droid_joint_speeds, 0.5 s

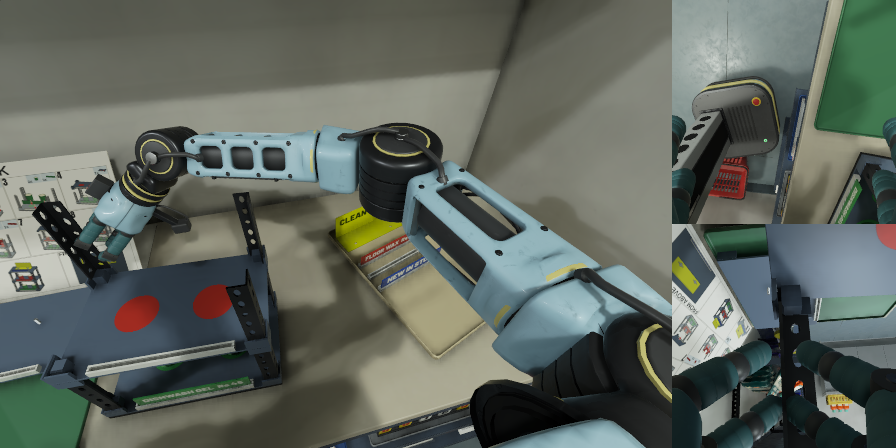R joints 91 13 -93 64 -66 42 63, 615 107 1113, 25 71 -66, -93 37 4, 14, tips 19 -15 131, 19 15 131, -19 7 128, -19 -7 128. L joints 100 101 -88 123 -81 100 14, 331 405 1105, -2 -8 -100, 99 -17 0, 112, tips 19 67 131, 19 -66 131, -19 -66 131, -19 66 131. Torso joints 782. Base. Head -32 44. Camera 123 -41 1486, 61 -38 -70, -53 -85 0

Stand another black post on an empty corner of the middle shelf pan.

[-0.05, -0.02, 0.00, -0.05, 0.00, -0.02, -0.04, 0.87, 0.000, 0.000, 0.000, 0.000, 0.000, 0.000, 0.000, 0.000, 0.000, 0.000, 0.000, 0.000, 0.00, -0.01, 0.00, -0.02, 0.00, 0.00, -0.01, 0.00, 0.000, 0.000, 0.000, 0.000, 0.000, 0.000, 0.000, 0.000, 0.000, 0.000, 0.000, 0.000, 0.000, 0.000, 0.000, 0.000, 0.00, 0.00]
